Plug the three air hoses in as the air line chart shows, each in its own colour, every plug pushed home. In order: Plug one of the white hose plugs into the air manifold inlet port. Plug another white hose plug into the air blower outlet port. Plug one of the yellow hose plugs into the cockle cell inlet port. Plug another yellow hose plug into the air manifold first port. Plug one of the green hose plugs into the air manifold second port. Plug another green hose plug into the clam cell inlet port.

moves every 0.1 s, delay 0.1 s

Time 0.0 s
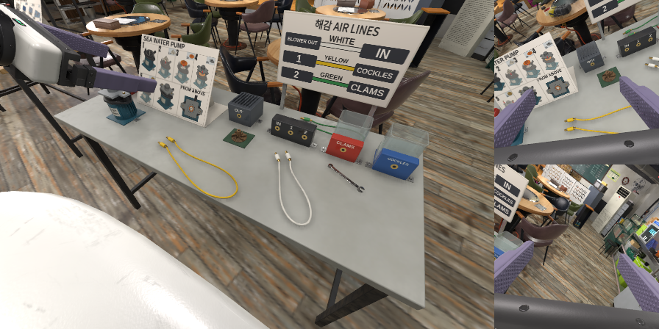C546 R633521263543516589584458467128e613580177 L442543352537551578579527445128e381570277 E532546

hold
B500500502
B500500507
B500500514
B500500522
L499500500 B500500529
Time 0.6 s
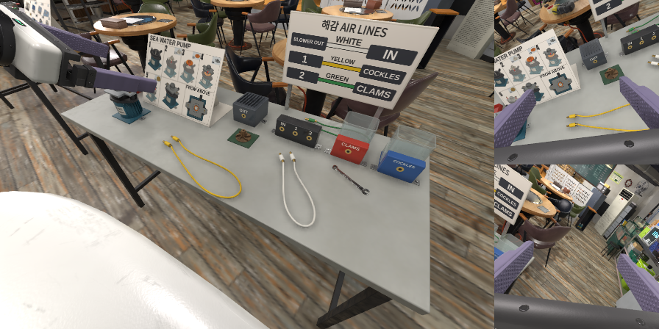C546 R633521263543516589584458467128e613580177 L442543352537551578579527445128e381570277 E532546

R499500501 B500500536
B500500542
B500500548
B500500554
R500500500 L499500500 B500500559
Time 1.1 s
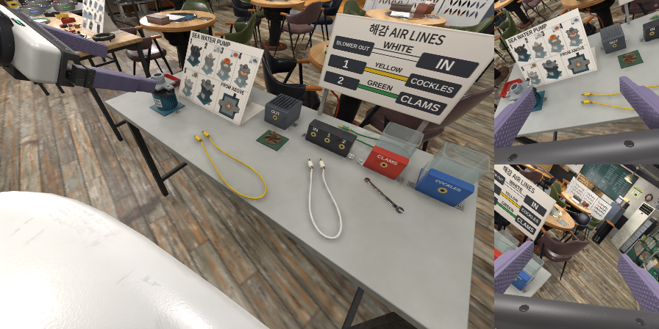C546 R633521263543516589584458467128e613579174 L442543352537551578579527445128e382570279 E532546

B500500564
R500500501 B500500568
B500500572
B500500575
B500500578
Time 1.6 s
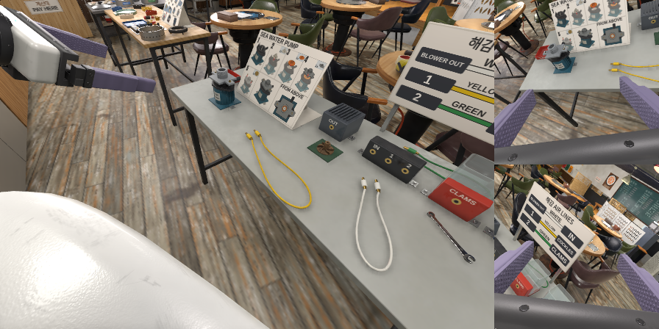C546 R633521264543516589584458467128e613579173 L442543352537551578579527445128e383570280 E532546

L500500499 B500500579
B500500581
B500500582
B500500581
B500500580
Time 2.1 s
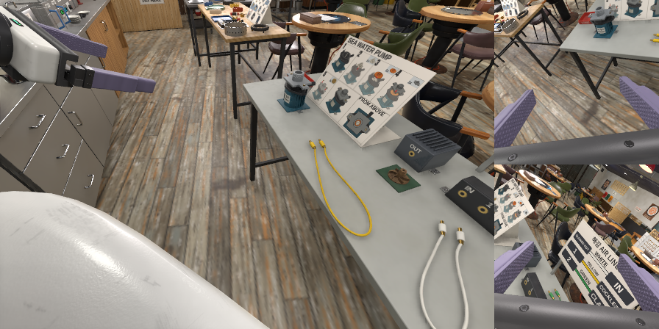C546 R633521264543516589584458467128e613579173 L442543351537551578579527445128e383570280 E532546

B500500580
B500500578
B500500575
B500500572
B500500568
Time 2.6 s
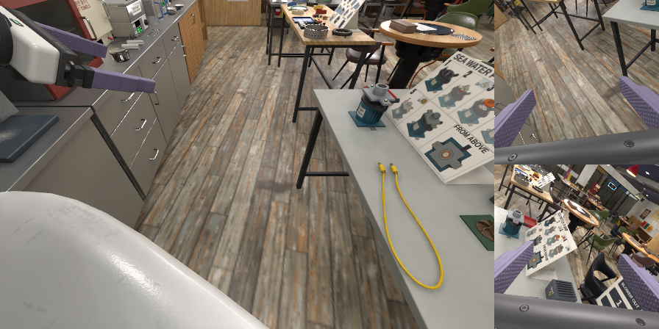C546 R633521264543516589584458467128e613579173 L442543351537551578579527445128e383571279 E532546

B500500564
B500500559
B500500554
R500500499 B500500548
B500500542
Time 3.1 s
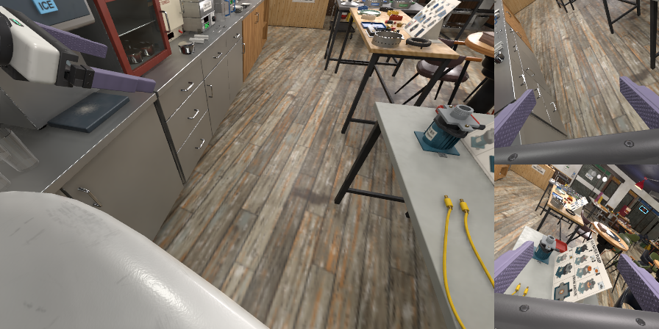C546 R633521263543516589584458467128e613579175 L442543351537551578579527445128e382571278 E532546

L501500501 B500500536
B500500529
R500500499 B500500522
B500500515
R501500499 L501500500 B500500508
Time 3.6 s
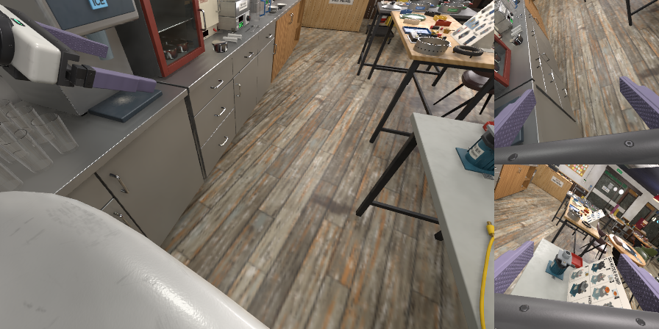C546 R633521263543516589584458467128e613579176 L442543352537551578579527445128e381570277 E532546

B502500502
B509500500
B519500500
B528500500
B537500500
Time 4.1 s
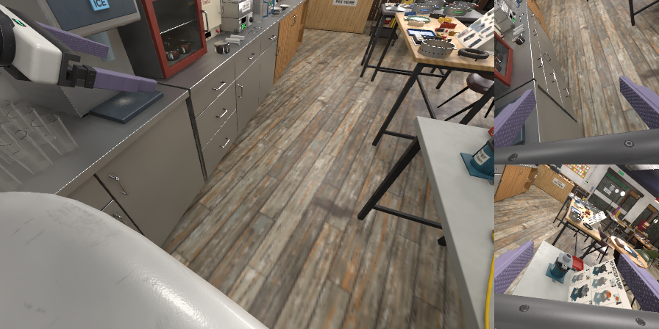C546 R633520263543516589584458467128e613580176 L442543352537551578579527445128e380570276 E532546

B545500500
B552500500
B558500500
B562500500
B565500500
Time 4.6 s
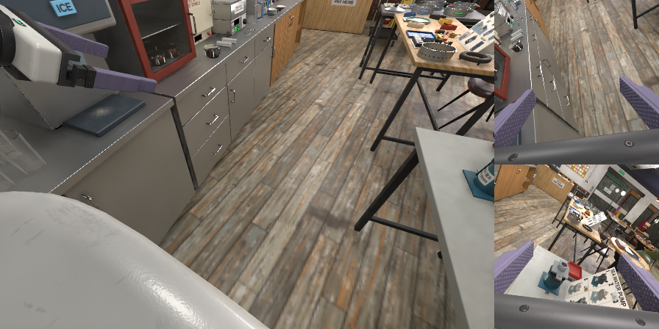C546 R633521263543516589584458467128e612580174 L442543352537551578579527445128e379570274 E532546

B566500500
B566500500
B565500499
B563500499
B559500500
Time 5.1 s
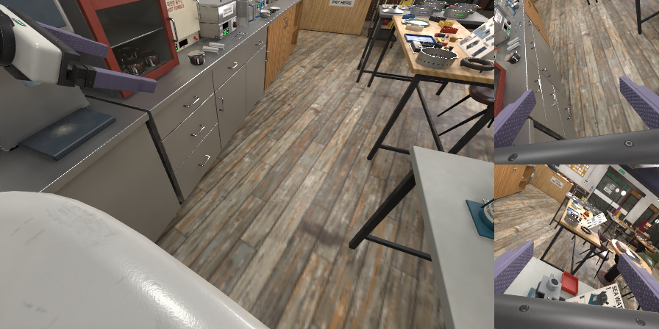C546 R633521263543516589584458467128e614579177 L442543352537551578579527445128e381570277 E532546

B554500500
B548500500
B540500500
B531500500
B523500500
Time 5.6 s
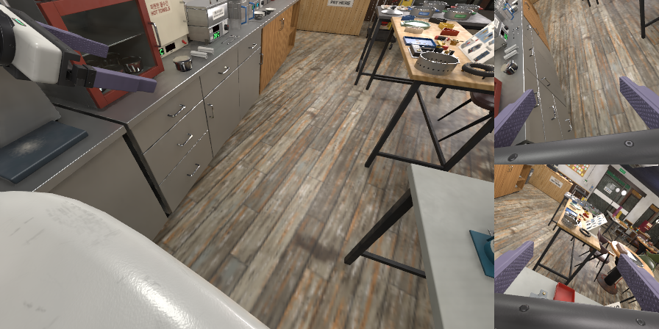C546 R633521263543516589584458467128e612579175 L442543352537551578579527445128e380570275 E532546

B513500500
B504500499
B500500495
B500500489
B500500481
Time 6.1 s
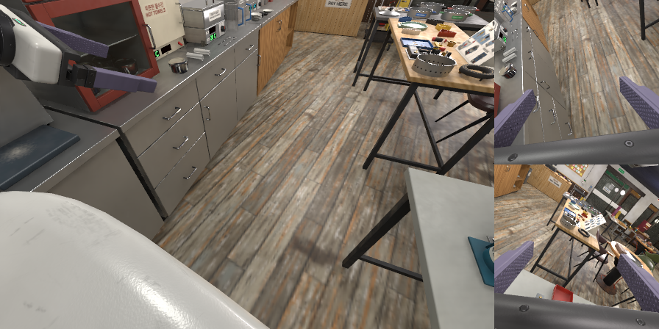C546 R633521263543516589584458467128e614580177 L442543352537551578579527445128e381570277 E532546

B500500473
R500500499 L501500500 B501500466
B501500460
R500501500 B500500454
R500500499 B500500448
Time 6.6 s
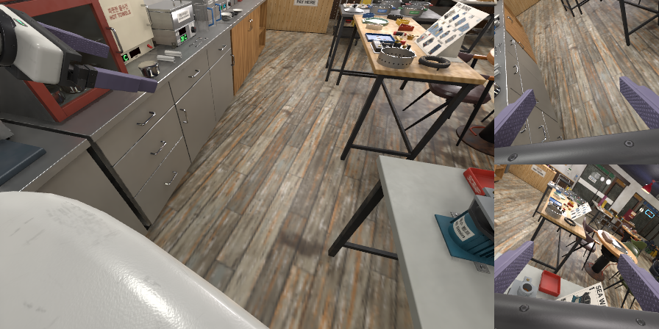C546 R633521263543516589584458467128e614580179 L442543352537551578579527445128e380570274 E532546

L500499499 B500500443
B500500438
L501500500 B500500433
R500500499 B500500429
B500500425
